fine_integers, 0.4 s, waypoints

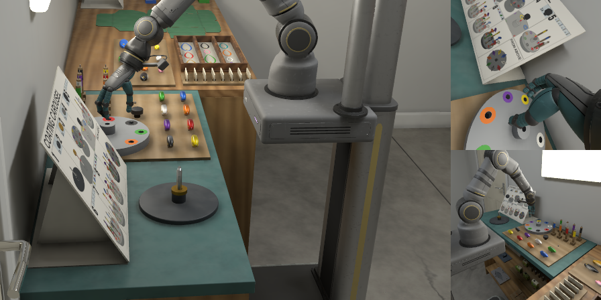R 536 113 115, 0 0 -100, 85 52 0, 54, tips 12 6 105, 17 72 106, 3 72 106. Base. Camera 529 1759 785, -15 -89 -43, -99 14 5
53637,11330,11516,-15379,-27339,25,5389,1244,579,10486,1737,7227,10566,293,7229,10575,0,0,0

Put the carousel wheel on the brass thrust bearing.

56412,5297,8331,-17828,-25896,-55,5390,1250,581,10488,1735,7221,10566,296,7194,10546,10,0,-3
